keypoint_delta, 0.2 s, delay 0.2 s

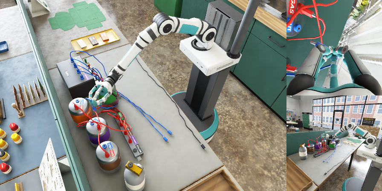R -278 984 748, -43 0 -90, -42 -88 20, 7, tips 0 -11 146, 4 -2 142, 7 8 145, -9 9 145, -13 -4 145. Base. Camera 1285, 0 78 63, 100 0 0

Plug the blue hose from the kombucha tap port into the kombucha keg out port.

R484530466496493503502506500t500508496i495502497m492491493r509491493l511503494 B500500500
